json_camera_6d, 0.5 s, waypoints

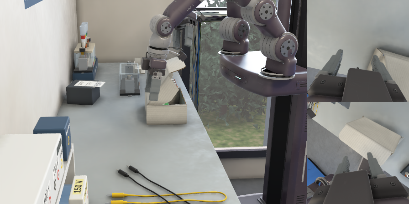R 109 -217 1634, -7 98 -21, -68 11 72, 50. L -6 -30 1430, -15 94 29, -16 -32 94, 79. Base. Camera 575, 0 -95 -32
{"right": {"position": [0.109, -0.217, 1.634], "rotation": [-0.727, -0.190, -0.660, -0.684, 0.107, 0.722], "gripper": 0.050}, "left": {"position": [-0.006, -0.030, 1.430], "rotation": [-0.977, -0.091, -0.194, -0.156, -0.316, 0.936], "gripper": 0.079}, "base": [0.000, 0.000, 0.000]}

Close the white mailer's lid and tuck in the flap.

{"right": {"position": [0.116, -0.210, 1.636], "rotation": [-0.754, -0.190, -0.629, -0.653, 0.106, 0.750], "gripper": 0.050}, "left": {"position": [-0.006, -0.030, 1.429], "rotation": [-0.977, -0.091, -0.194, -0.156, -0.316, 0.936], "gripper": 0.079}, "base": [0.000, 0.000, 0.000]}
